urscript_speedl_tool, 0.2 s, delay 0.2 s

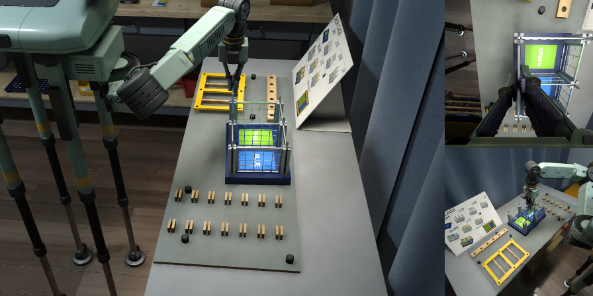R 32 709 1195, 1 100 4, 100 -1 -2, 3. Base. Camera 1767, 0 62 78, 100 0 0

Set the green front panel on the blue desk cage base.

speedl(in_tool([-0.008, -0.001, 0.019, 0.00, 0.00, 0.00]), a=5)
rq_move(255)
set_base([0.000, 0.000, 0.00])
